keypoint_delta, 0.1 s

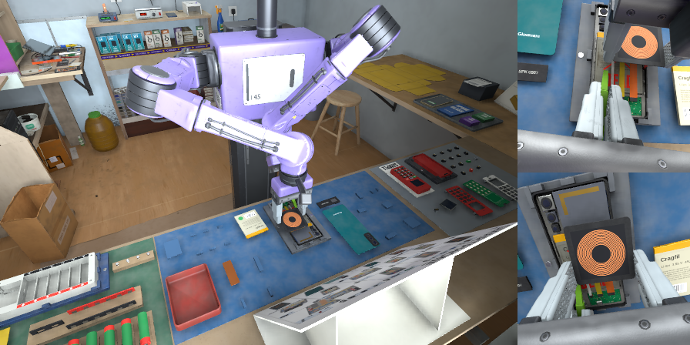R 84 571 536, 1 100 -1, -91 0 -41, 65. L 98 569 610, 21 75 -62, -95 0 -32, 10. Base. Camera 618, 0 62 78, 100 0 0

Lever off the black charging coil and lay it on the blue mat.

R462499458498501491507500494 L499499501510500502492500496 B500500500
